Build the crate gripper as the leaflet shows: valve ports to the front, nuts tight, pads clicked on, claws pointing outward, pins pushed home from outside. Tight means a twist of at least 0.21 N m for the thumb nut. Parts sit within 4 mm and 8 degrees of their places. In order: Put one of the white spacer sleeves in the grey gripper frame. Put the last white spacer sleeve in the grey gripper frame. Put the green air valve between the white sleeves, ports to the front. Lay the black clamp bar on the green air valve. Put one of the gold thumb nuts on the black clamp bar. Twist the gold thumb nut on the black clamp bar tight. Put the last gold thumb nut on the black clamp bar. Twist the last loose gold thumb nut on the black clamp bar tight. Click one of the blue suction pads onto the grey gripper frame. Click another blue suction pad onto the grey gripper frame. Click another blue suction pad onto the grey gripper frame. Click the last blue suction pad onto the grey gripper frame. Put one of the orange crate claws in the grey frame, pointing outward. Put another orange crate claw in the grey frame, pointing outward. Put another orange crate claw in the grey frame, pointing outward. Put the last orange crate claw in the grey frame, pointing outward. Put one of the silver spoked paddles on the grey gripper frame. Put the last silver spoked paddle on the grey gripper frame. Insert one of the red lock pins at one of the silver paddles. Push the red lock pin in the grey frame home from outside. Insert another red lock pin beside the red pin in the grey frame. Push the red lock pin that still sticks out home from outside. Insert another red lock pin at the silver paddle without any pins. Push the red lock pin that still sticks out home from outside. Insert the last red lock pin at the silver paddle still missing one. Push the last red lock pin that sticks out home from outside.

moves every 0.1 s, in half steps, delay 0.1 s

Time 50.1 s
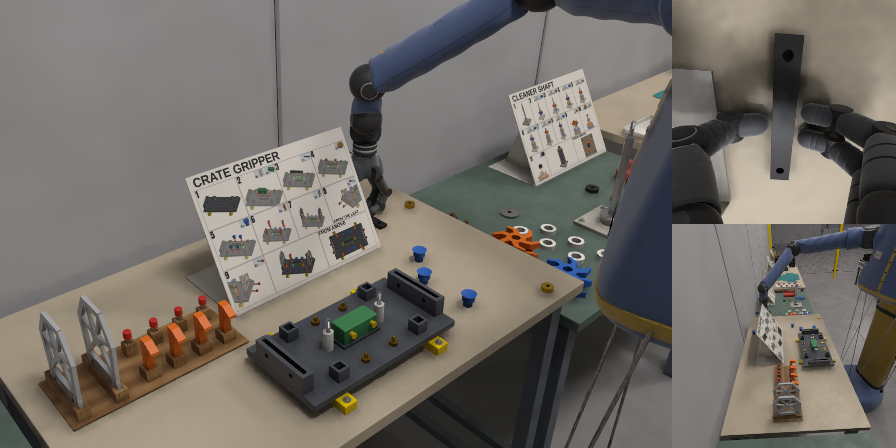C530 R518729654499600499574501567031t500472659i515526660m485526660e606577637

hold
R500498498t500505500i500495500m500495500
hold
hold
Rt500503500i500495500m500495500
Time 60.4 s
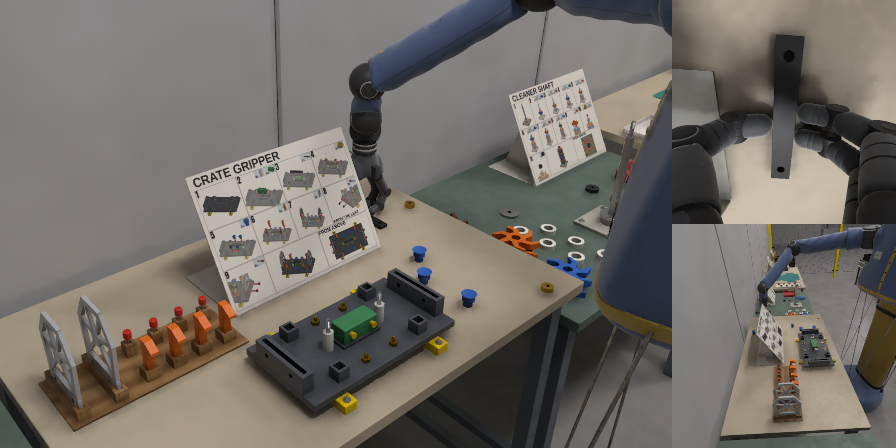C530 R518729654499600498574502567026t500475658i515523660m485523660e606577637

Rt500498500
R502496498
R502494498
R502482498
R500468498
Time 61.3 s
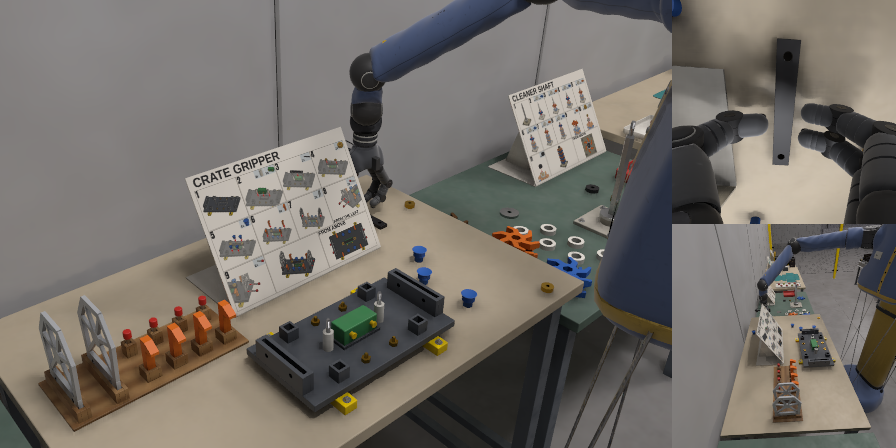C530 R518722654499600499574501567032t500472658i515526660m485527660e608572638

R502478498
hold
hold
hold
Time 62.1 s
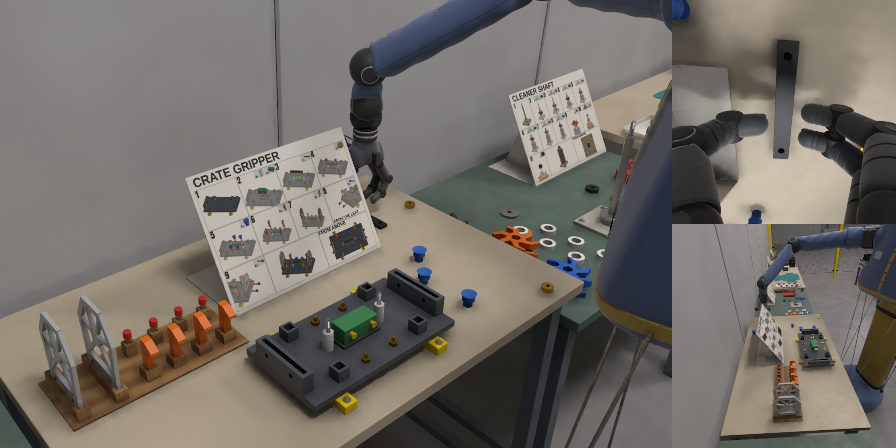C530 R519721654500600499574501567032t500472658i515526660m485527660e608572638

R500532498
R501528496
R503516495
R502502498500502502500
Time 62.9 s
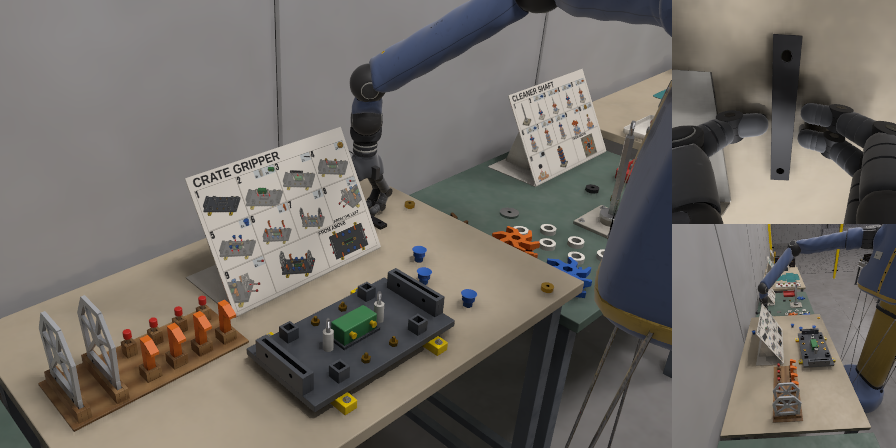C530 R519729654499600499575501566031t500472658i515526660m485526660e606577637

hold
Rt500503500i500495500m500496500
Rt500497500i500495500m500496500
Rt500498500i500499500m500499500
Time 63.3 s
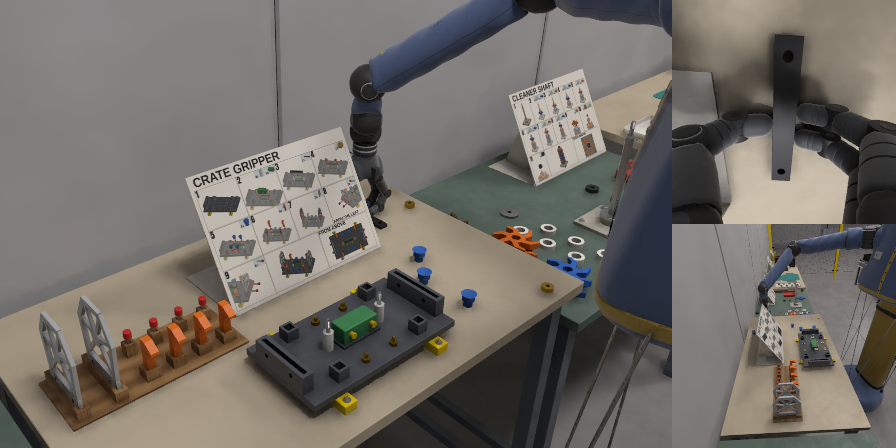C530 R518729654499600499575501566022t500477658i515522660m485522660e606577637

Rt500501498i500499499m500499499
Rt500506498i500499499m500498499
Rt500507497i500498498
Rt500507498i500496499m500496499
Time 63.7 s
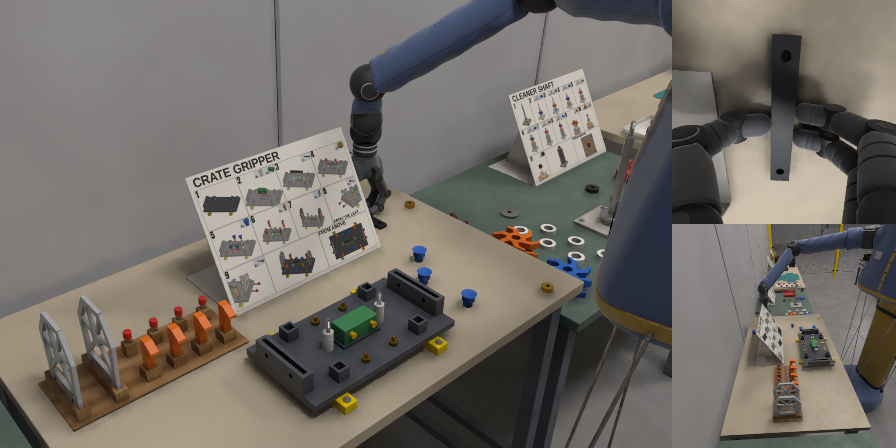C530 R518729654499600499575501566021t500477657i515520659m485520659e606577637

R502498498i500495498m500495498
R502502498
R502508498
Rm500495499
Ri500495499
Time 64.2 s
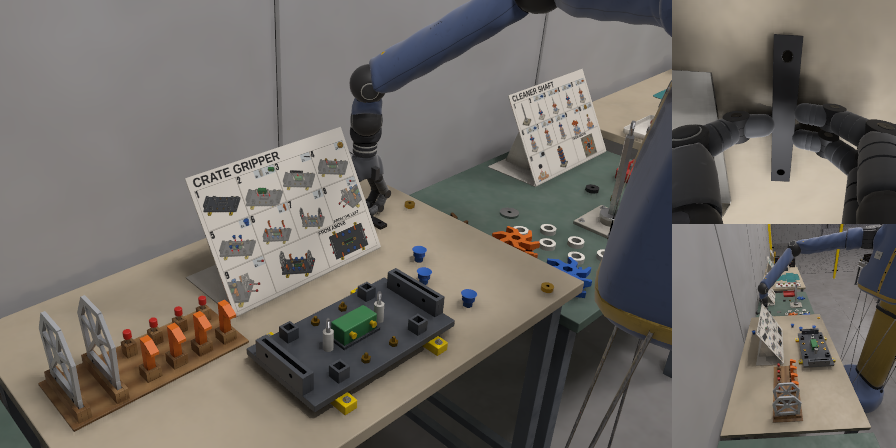C530 R518729654499600499575501566019t500478657i515520659m485520659e606578637

R502498498
R502488498
R502478498
R502466498
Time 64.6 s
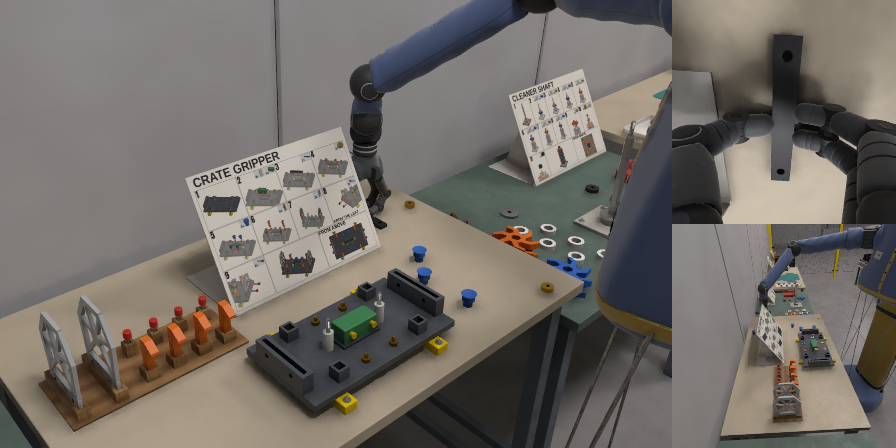C530 R519729654499600499575501566019t500478658i515520660m485520660e606577637

R504456497t500506498i500495498m500495498
R503454495
R502470498
Ri500495498
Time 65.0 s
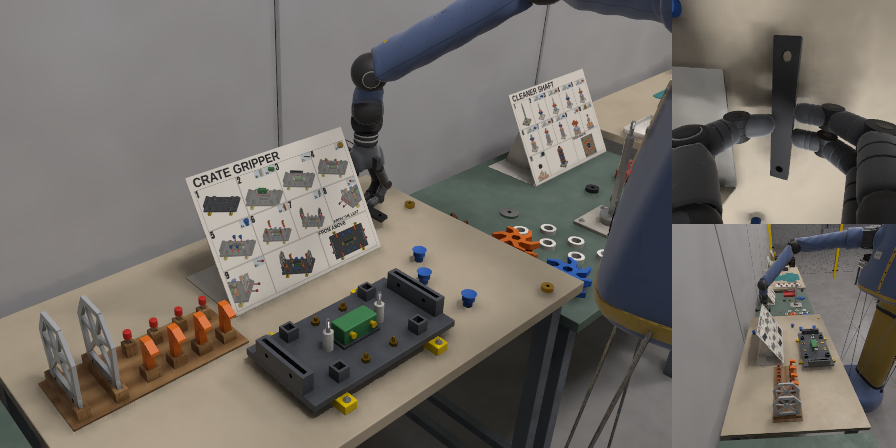C530 R519721654499600499575502566017t500479659i515519659m485519659e609573638

R502498498500500498500
hold
R502498498
R502510498
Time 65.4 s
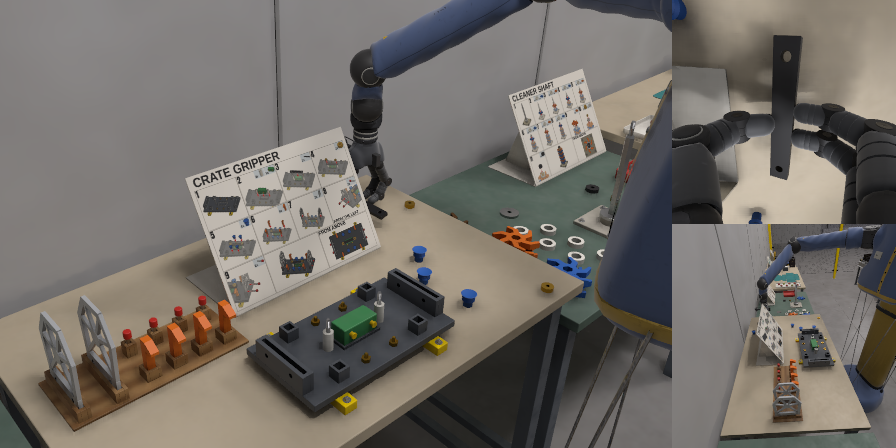C530 R519720654499600499575501566017t500479659i515519660m485519659e609572638

R501524496
R499534496e477526488
R500532498
R499518496
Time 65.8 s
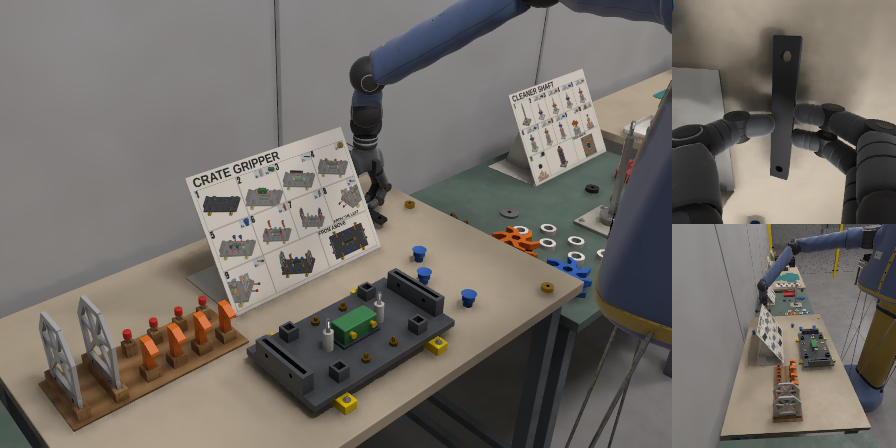C530 R519726654500600499575501566017t500479659i515519660m485519659e607575637

hold
hold
R502500498t500504498i500496498m500496498
Rt500502500i500498500m500499500
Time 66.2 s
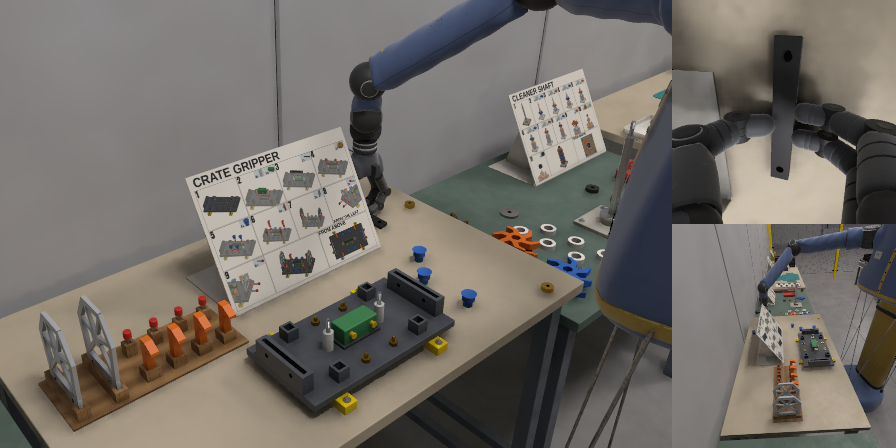C530 R519728654499600499575501566017t500479658i515519660m485519660e606576637

Rt500499500i500501500m500501500
Rt500498500i500502500m500502500
Rt500496500i500504500m500504500
Rt500495501i500505500m500505500
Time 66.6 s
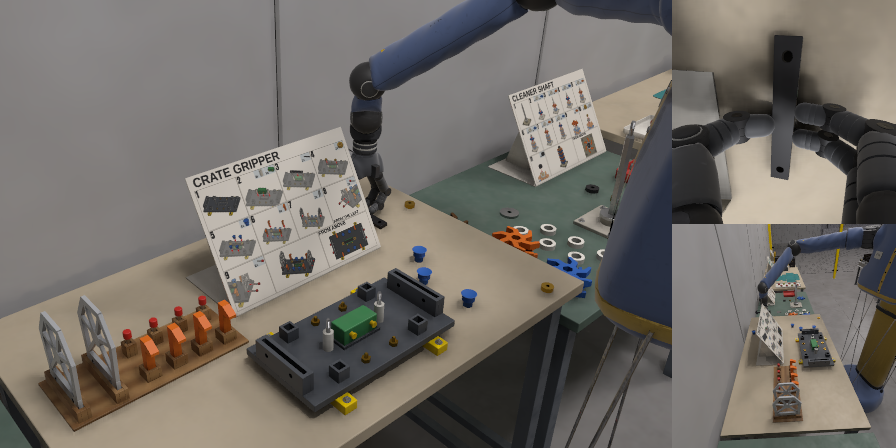C530 R519728654499600499575501566019t500478657i515520660m485520660e606576637

Rt500494501i500506500m500505500
Rt500496501i500504500
hold
hold
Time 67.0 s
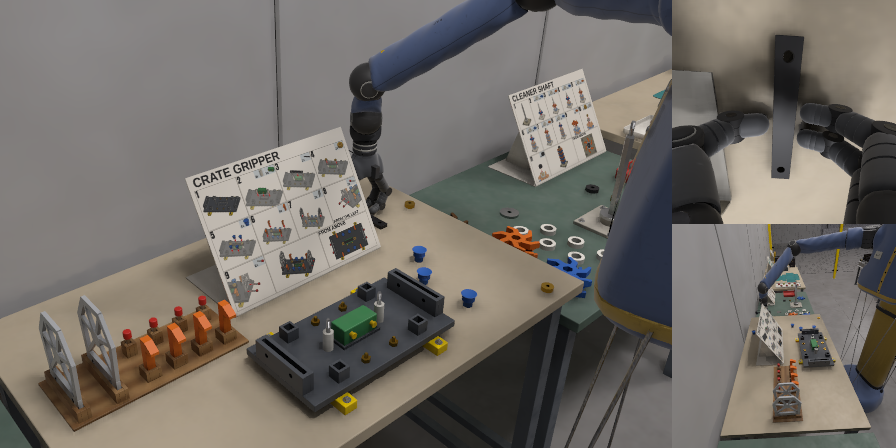C530 R519728654499600499575501566031t500472658i515526660m485526660e606576637

R502494498
R502482498
R501470496
R499462496
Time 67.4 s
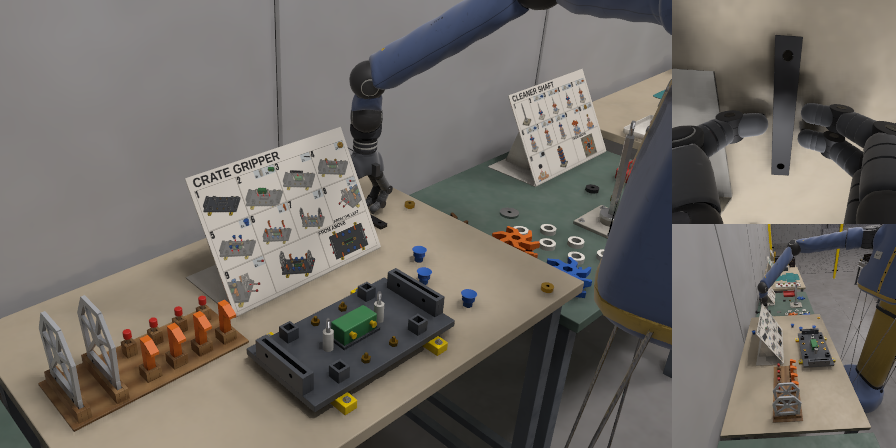C530 R519726654499600499575501566032t500472659i515527660m485526660e607576637

R501460496
R500460498
R500466498
R502480498
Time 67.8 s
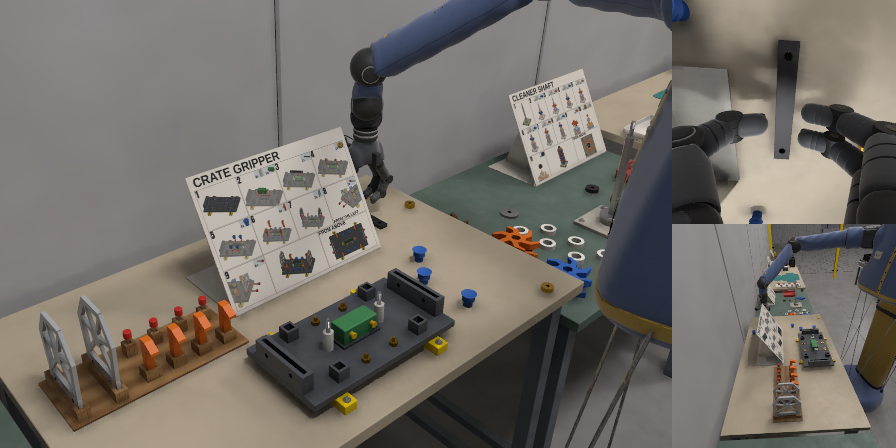C530 R518719654499600499575501566032t500472659i515527660m485526660e609571638

hold
R502496498
hold
R499498496
R501512496502500500500
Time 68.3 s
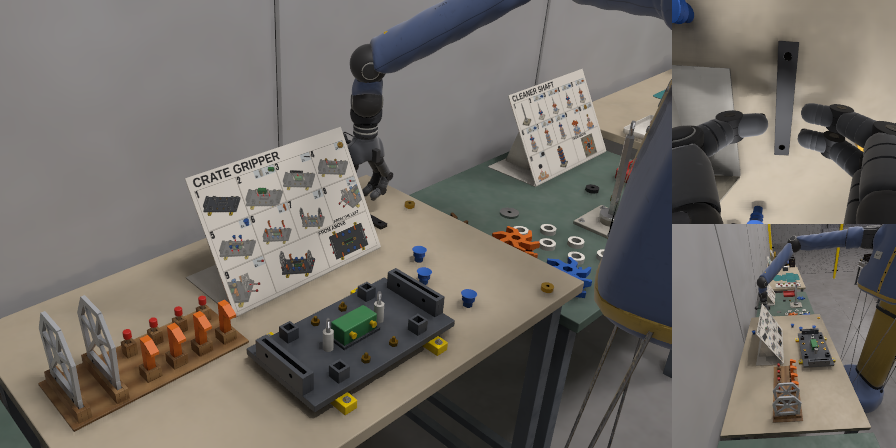C530 R519717654499600499575501566032t500472659i515527660m485526660e609570639

R502526498504500497500
R502534498
R500534498
R502534498502500500500
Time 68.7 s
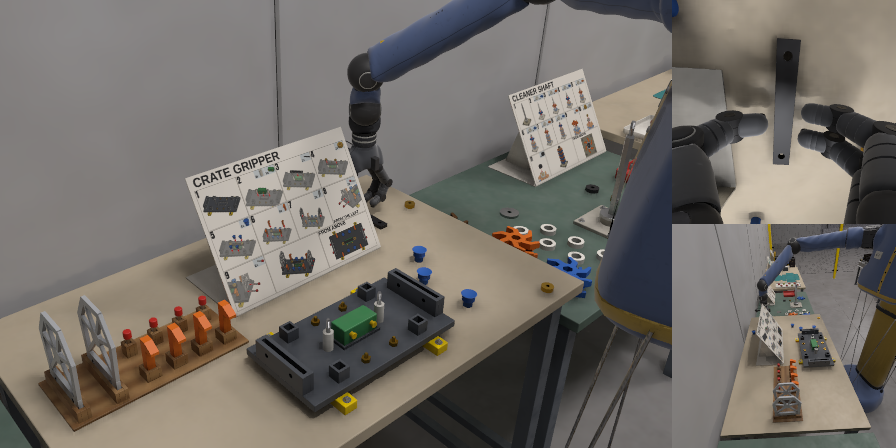C530 R519724654501600500575499566032t500472659i515527660m485526660e607573637

R500528498
R502516498
R502504498
hold
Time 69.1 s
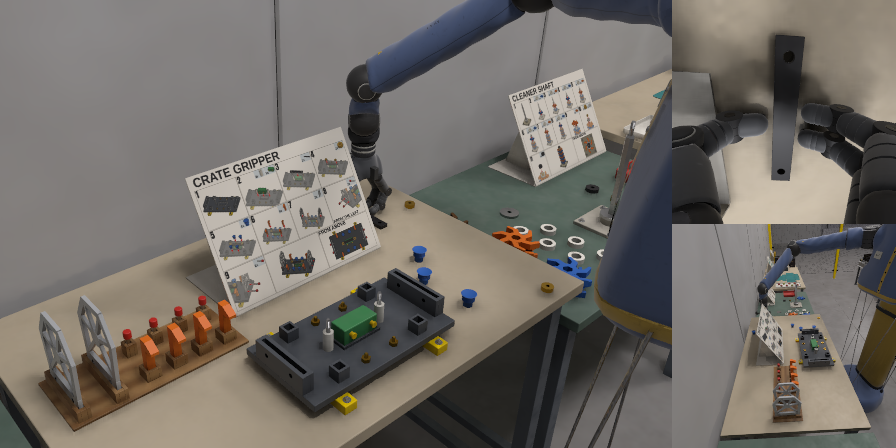C530 R519729654501600501575499566032t500472658i515527660m485526660e604577636

hold
Rt500507500i500495500m500495500
hold
Ri500495500
Ri500495500m500495500
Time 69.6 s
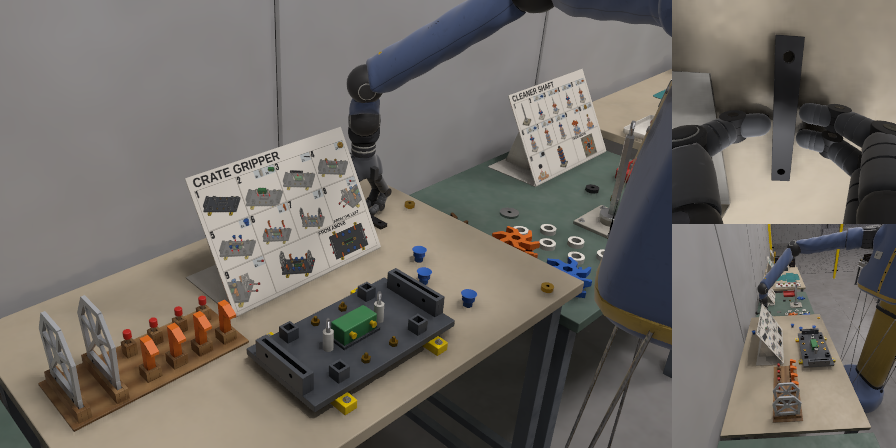C530 R519729654501600501575499566024t500477658i515524660m485523660e605577636

R502500498t500497500i500499500m500500501
R502506498t500499499i500499499m500498499
R501510496t500502498i500497498m500497498
Rt500505498i500497499m500497499
R501502496
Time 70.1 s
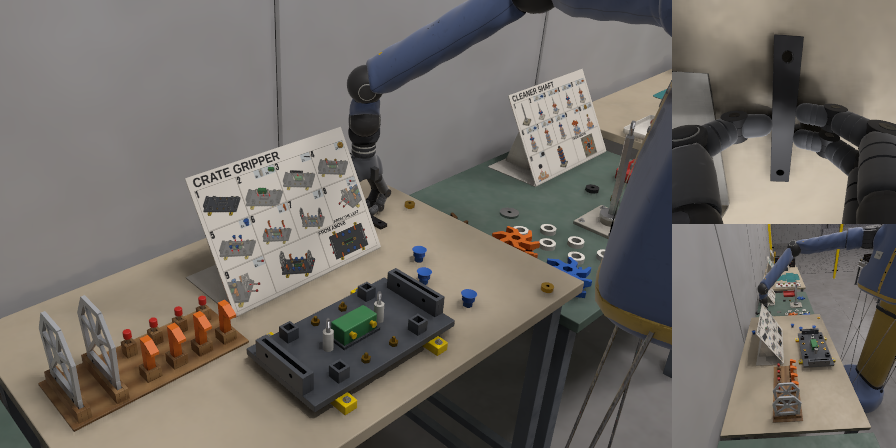C530 R519729654501600501575499566021t500477657i515521659m485521659e604578636

R502494498t500505499i500496500m500496500
R502482498
R500470498t500505499i500495499
R499458496t500506498m500495498
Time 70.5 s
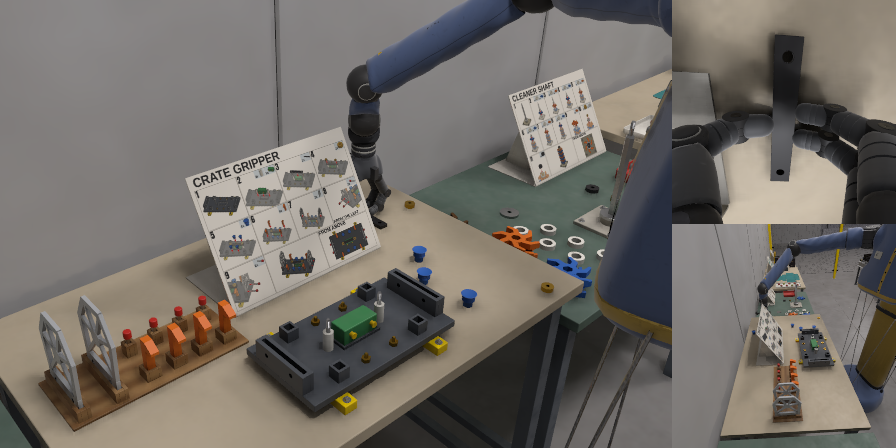C530 R519729654501600501575499566020t500478657i515520660m485520660e605577636

R501452496
R501460496
hold
hold
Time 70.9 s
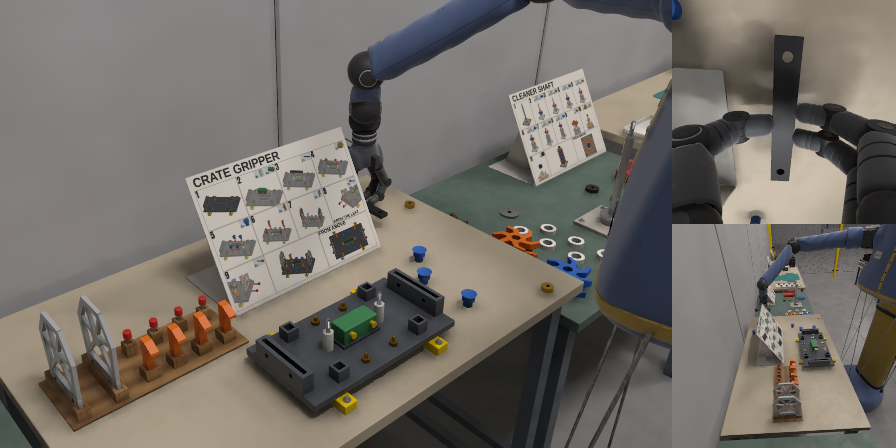C530 R518721654501600501575499566019t500478658i515520660m485520660e607572638

hold
hold
R506468507
R511438516
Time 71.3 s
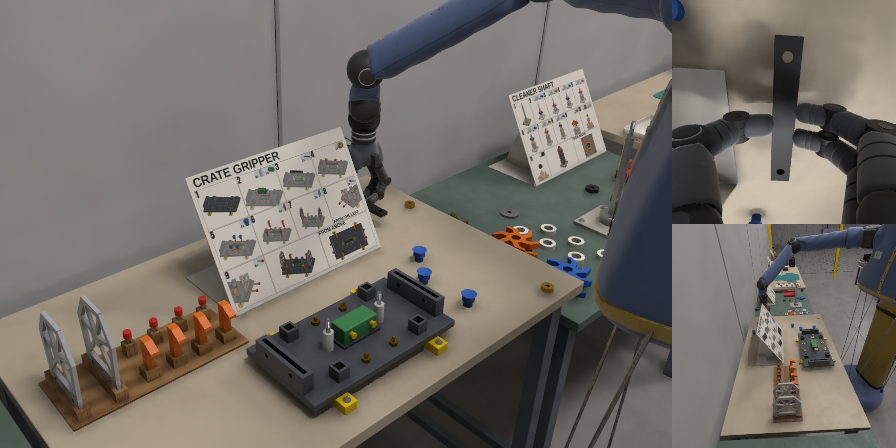C530 R518721654501600501575499566019t500478658i515520660m485520660e607572638

R516406527e523450512
R521390530e527438511
R524376528500504498500
R533374514500508498500
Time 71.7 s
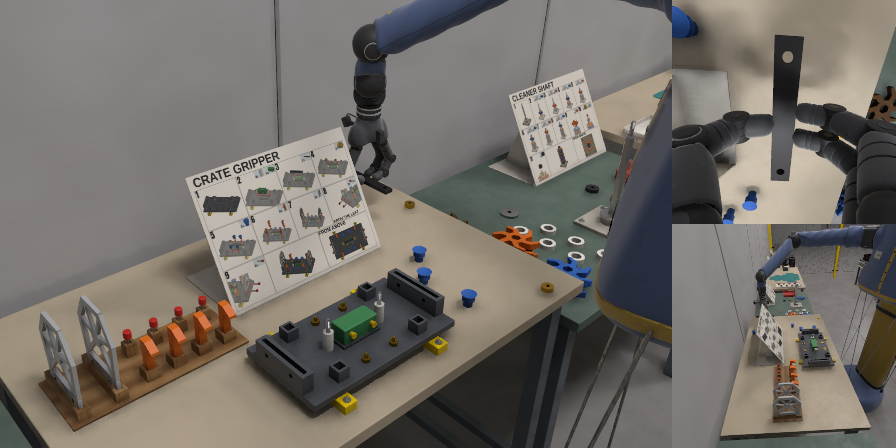C530 R521704660500600501575499566019t500478658i515520660m485520660e614561641

R547386480498518500500
R559404447498526500500
R566440415500530498500
R564470393500534498500e555496509
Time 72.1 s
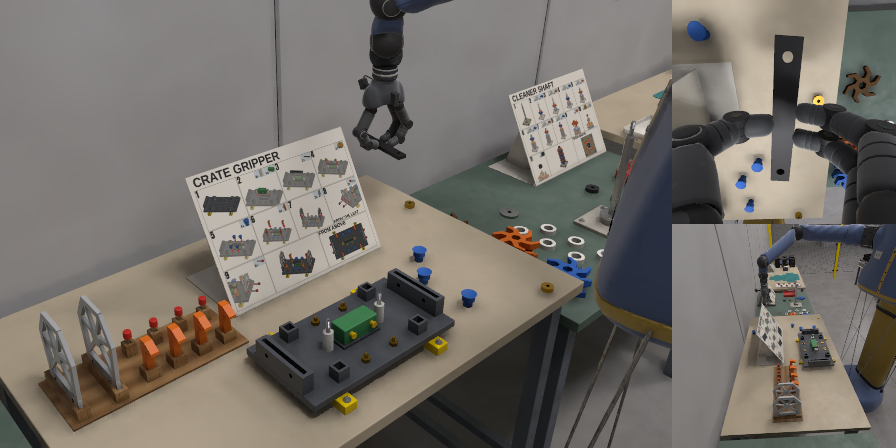C530 R531681657500600501582500557019t500478658i515520660m485520660e630549644

R561494381498536498500e546506507
R559502378498536498500e540510506
R559506378498536498500e534516505
R554506375498536498500e526516505
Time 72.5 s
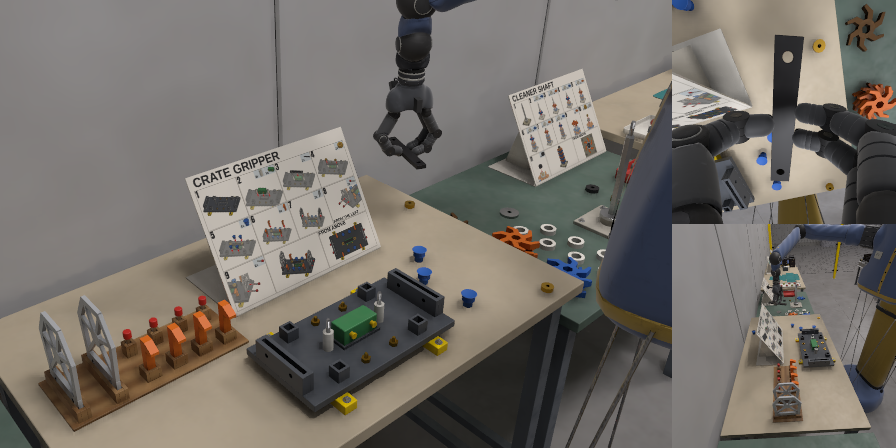C530 R544677634500600501594499534019t500478658i515520660m485520660e642549646

R545508372498536498500i500494498m500494498e507516503
R534508368498538500500e485516499
R515508364498540500500e463516497
R501508363498540498500e435516493
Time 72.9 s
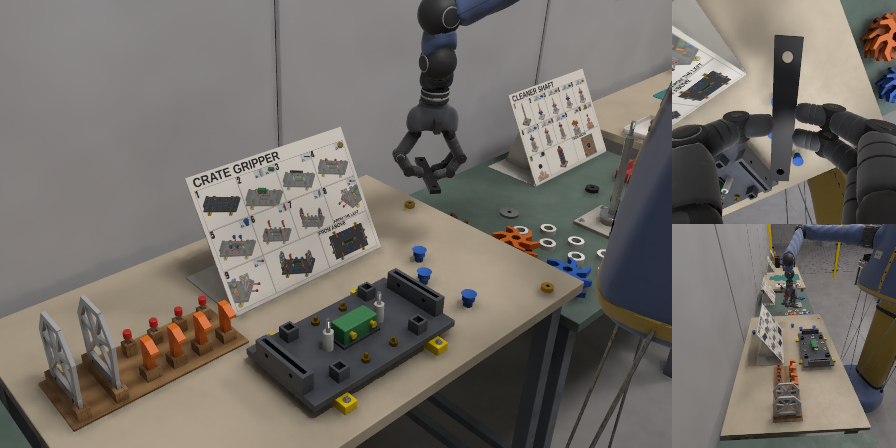C530 R553679608500600501600500507019t500478658i515520660m485520660e643551646

R483506365498540498500e414520487
R465506370498538500500e398518480
R452508375498536500500e384520471
R441504379498536500500e376518462
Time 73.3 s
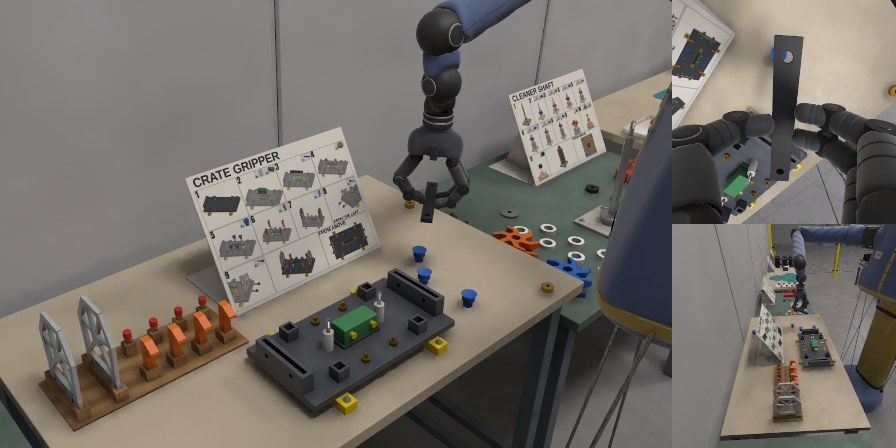C530 R550681580500600501598500478019t500478658i515520660m485520660e624554643

R432504385498534500500e377518456
R424502389498534500500e375516446
R425506391500534500500e380524441
R425504391500534502500e385522436
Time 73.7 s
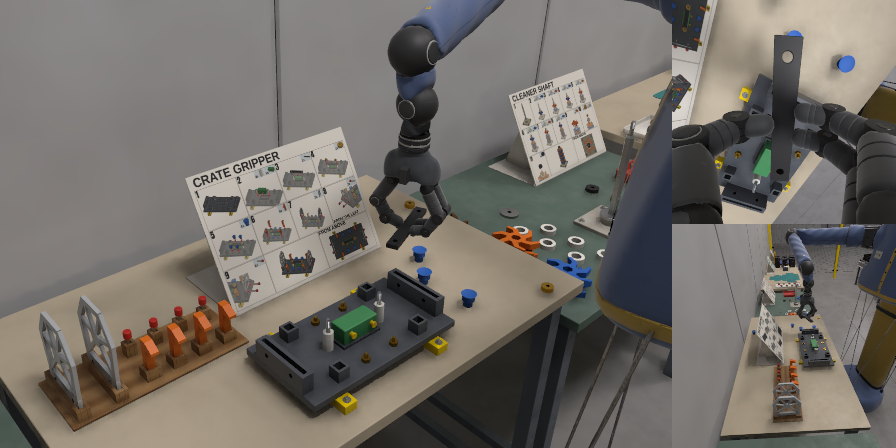C530 R535683556501600501589500454019t500478658i515519660m485520660e596557633

R425506391500532502500e392524432
R427512394498532500500e397520427
R436536405498528500500e405506426
R447558423500522502500e420520431
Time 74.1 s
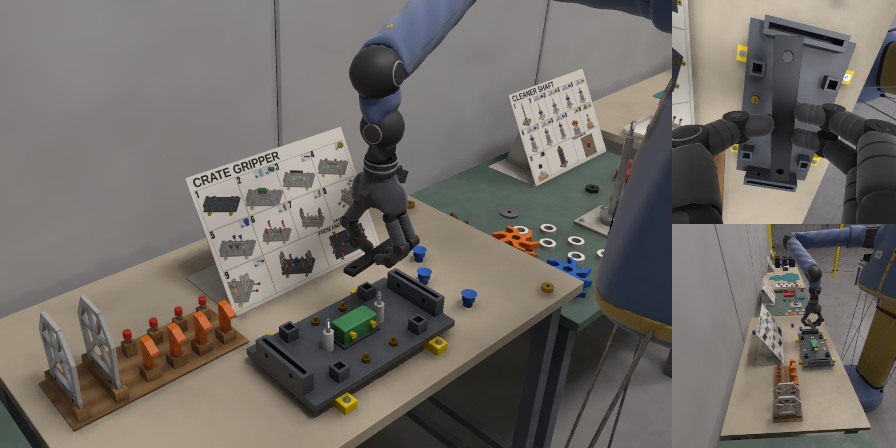C530 R519685534501600501574500433019t500478658i515519660m485520660e570561618

R468564453500514502500e454538456
R490562480e484548481
R500536498498502502500e502528500
R502508500
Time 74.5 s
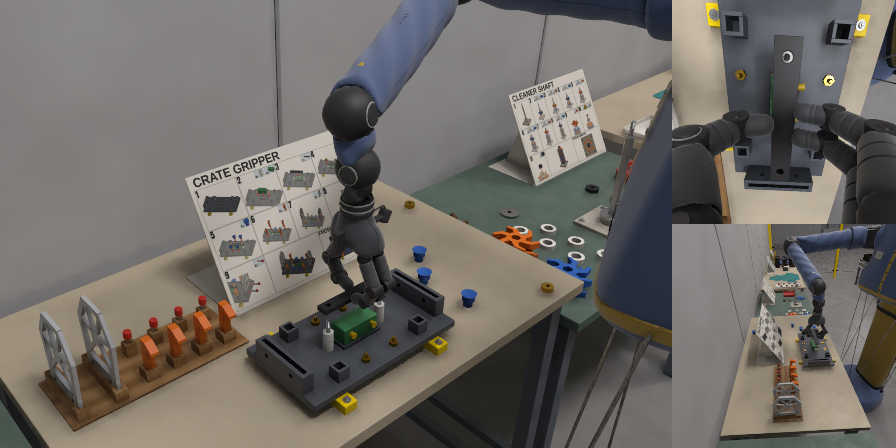C530 R511699523502600501566499425019t500478658i515519660m485520660e558568607

hold
hold
R499506496502500502500
R499514496503500504500
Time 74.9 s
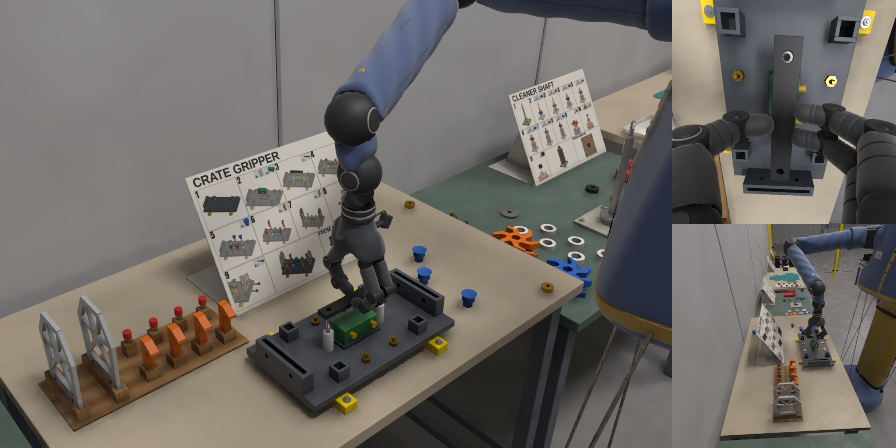C530 R511700523501600500566500425019t500478658i515519660m485520660e558568607

R502516498
R502510500
R502508498
R501506496
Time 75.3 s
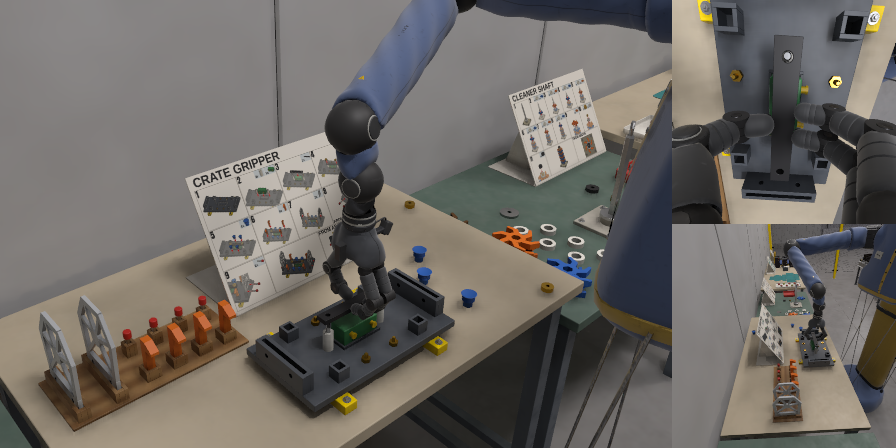C530 R511703523499600502566502425019t500478658i515519660m485520660e558571606

R501504496
hold
hold
hold
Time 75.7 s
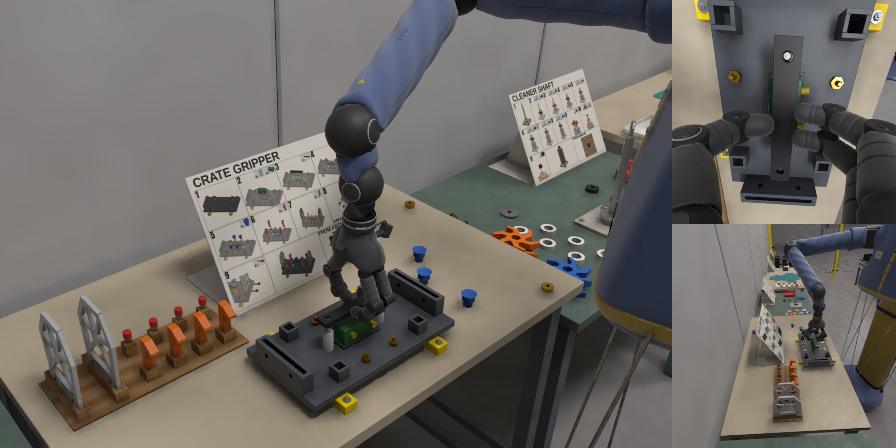C530 R511705523499600502566502425019t500478658i515519660m485520660e558572606

R502506498502500500500
R502516498
R501522496
R500520498
R500512498
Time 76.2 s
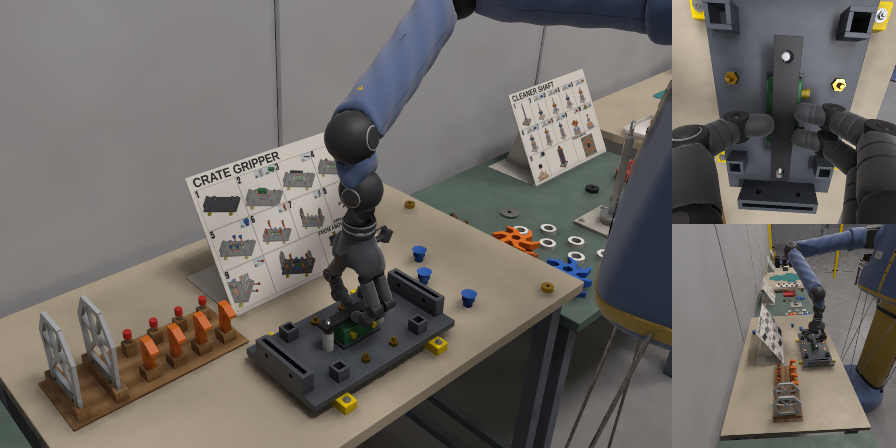C530 R511708523500600502566502425019t500478658i515519660m485519660e557574605

hold
hold
hold
Rt500505498i500496498m500496498
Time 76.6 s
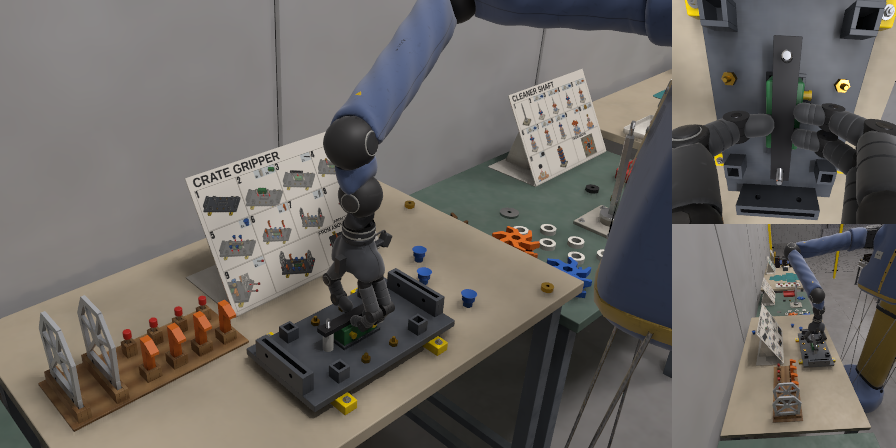C530 R511710523500600502566502425018t500478658i515519660m485519660e557575605

Rt500501500i500499500m500499500
Rt500499500i500501500m500501500
Rt500497500i500503500m500503500
Rt500496500i500504500m500504500
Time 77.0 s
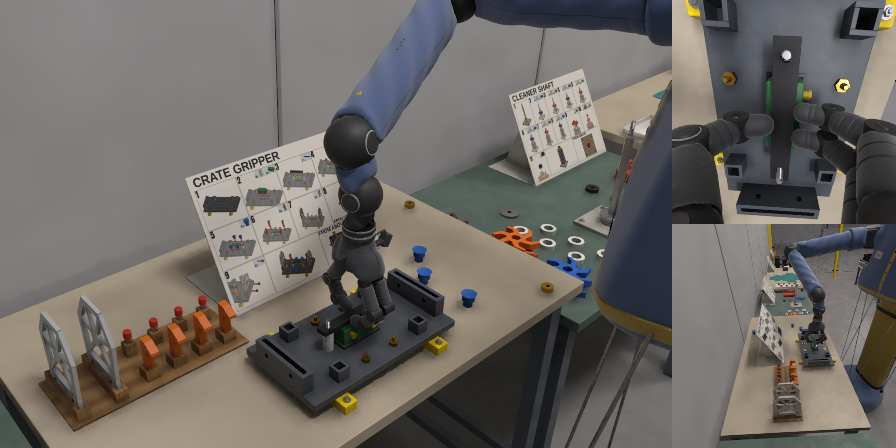C530 R511709523500600502566502425019t500478658i515519660m485519660e557575605

Rt500495501i500505500m500505500
Ri500505500m500505500
Ri500504500
Rt500499500
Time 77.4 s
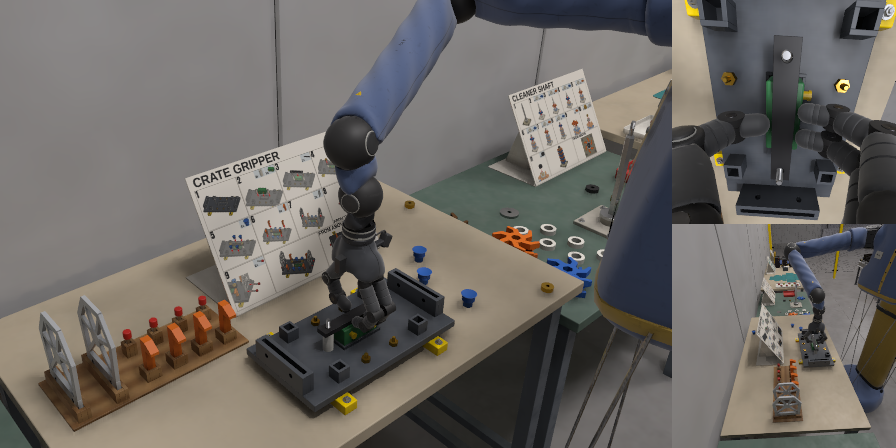C530 R511710523500600502566502425028t500473659i515524660m485524660e557575605

hold
hold
hold
R502478498
R502456498
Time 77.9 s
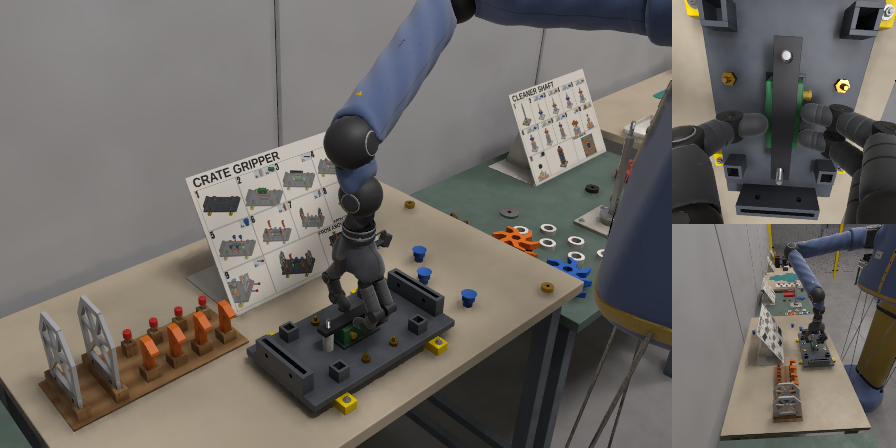C530 R511709523500600502566502425032t500472659i515526660m485526660e557575605

R500440498
R499436496e501454506
R501442496
R500452498
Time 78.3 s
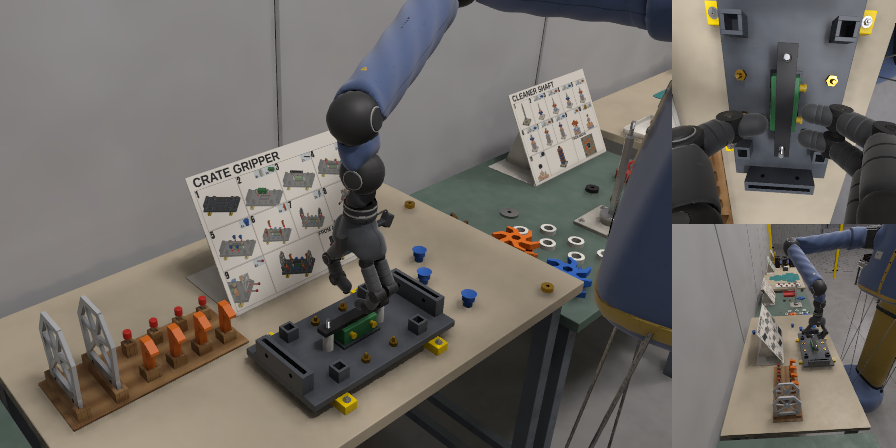C530 R511697523499600502566502425032t500472659i515526660m485526660e558568607

R502472498
hold
hold
hold
hold
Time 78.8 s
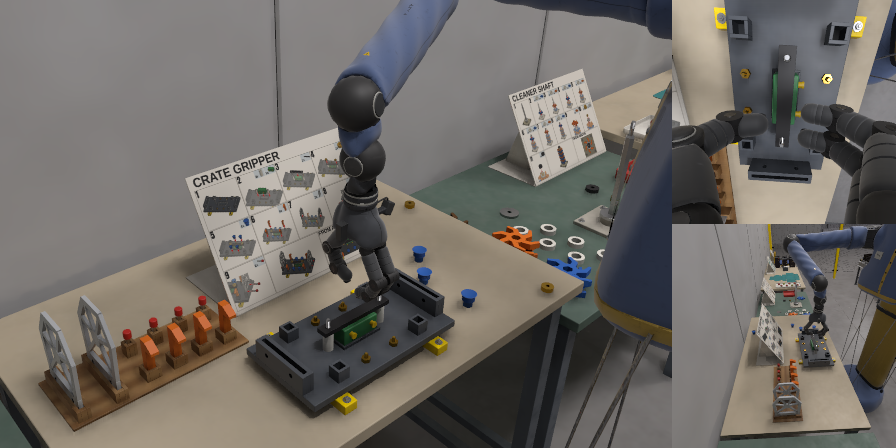C530 R511693523500600502566502425032t500472659i515526660m485526660e558563607

hold
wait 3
B500504505
B498514518
B496528536
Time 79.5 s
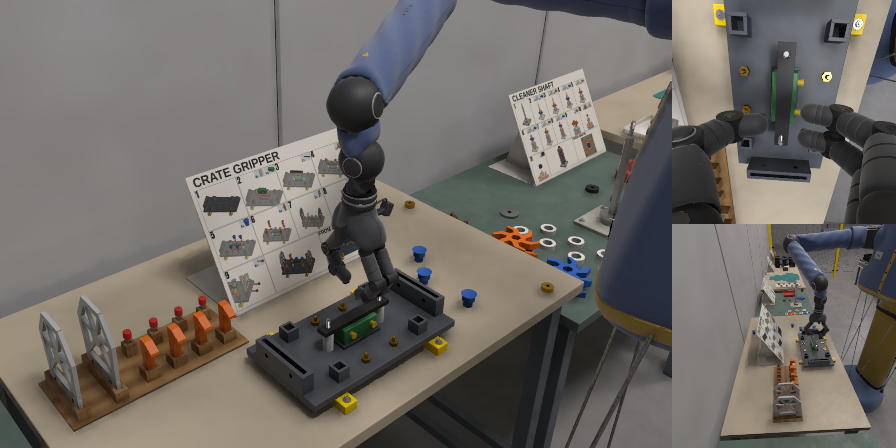C530 R510693521499600502567502426032t500472659i515526660m485526660e557563606

B495539550
B494545558
B493545558
B494540551
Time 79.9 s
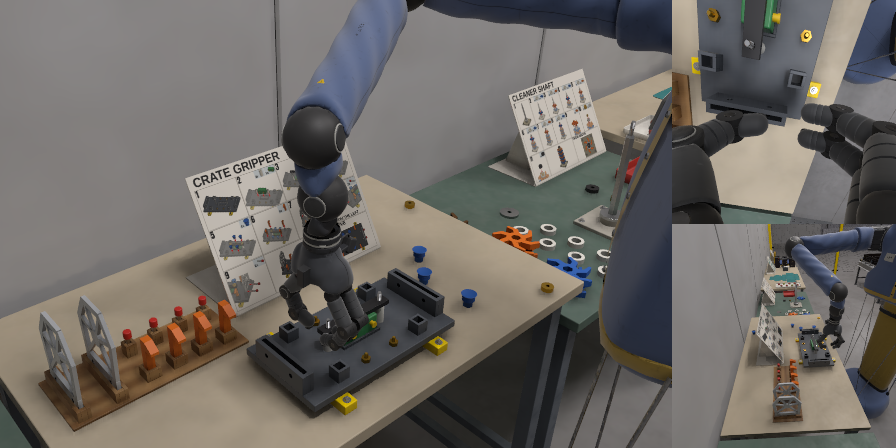C530 R493693484500600502577502437032t500472659i515526660m485526660e529564579

R510496508500500500500 B496529537
B498514519
R504498509
hold
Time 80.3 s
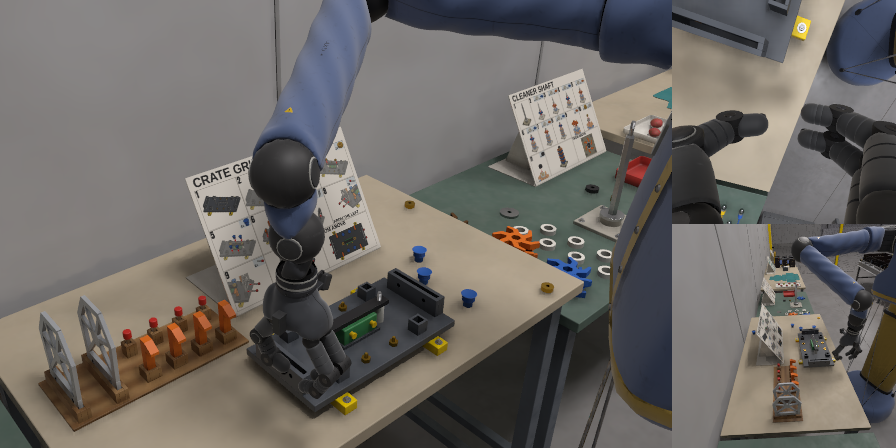C530 R487693462500600503583502444032t500472659i515526660m485526660e512563556

hold
hold
hold
hold
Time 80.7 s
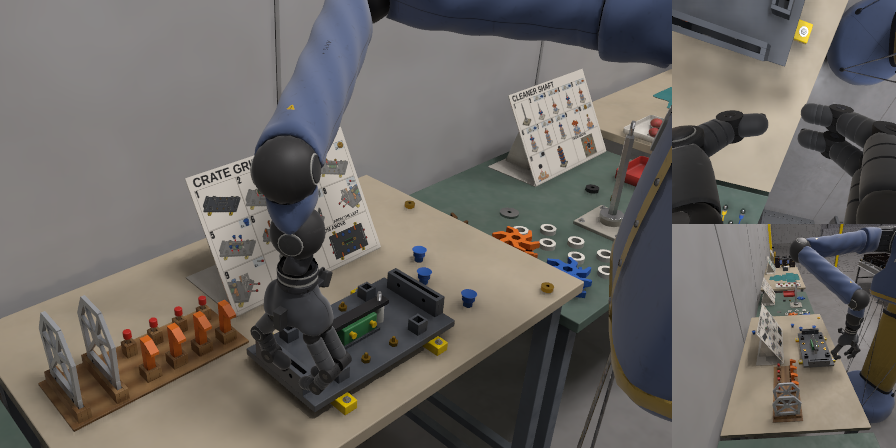C530 R487693463500600502583502444032t500472659i515526660m485526660e511563555

hold
hold
hold
hold
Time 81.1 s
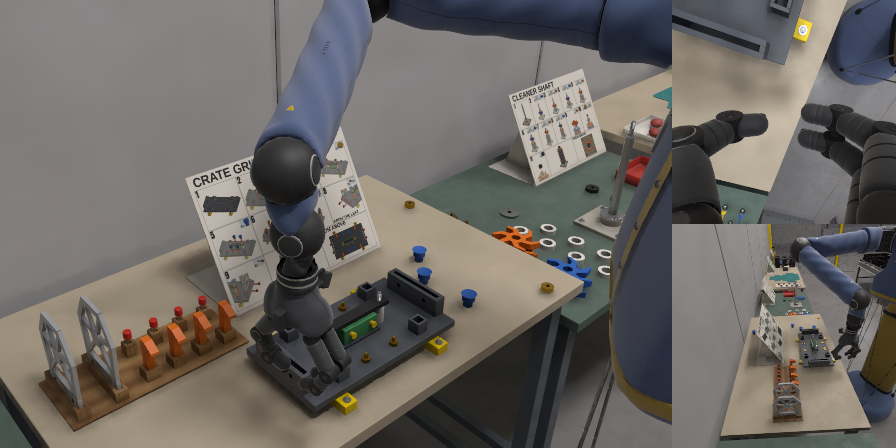C530 R487693463499600502583502444032t500472659i515526660m485526660e511563556

R504468501t500498500i500502500m500502500
R508440511
R525432542500502500500m500502500e529428543
R542444575
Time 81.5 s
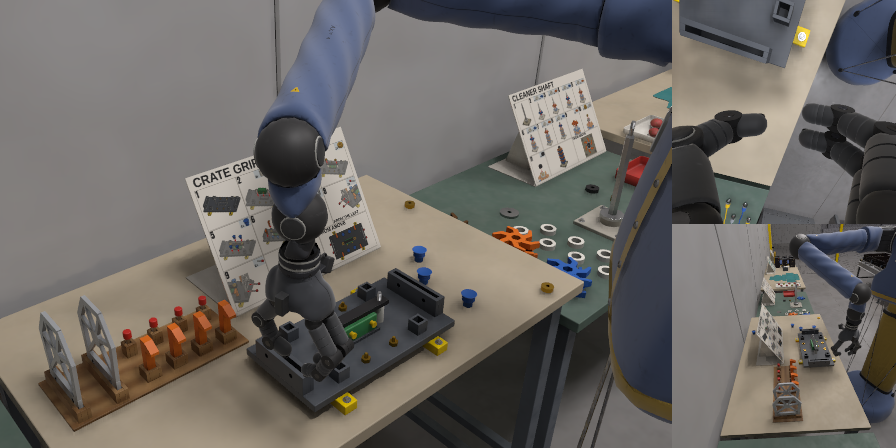C530 R488685465499600502583502444034t500471658i515528660m485528660e513559558

R553470601500504500500
R560500612
R560512614500504498500e590504600
R560514612500504498500e597506596
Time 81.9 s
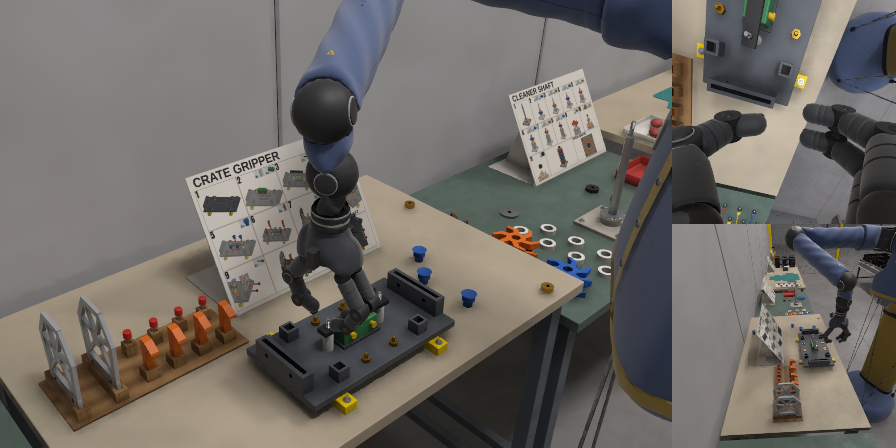C530 R500681487499600502581502442035t500470658i515528660m485528660e527551576

R559514610502504498500e606510599
R562514612502504500500e613508593
R562512612502504500500e618506586
R562512612500504500500e627508580
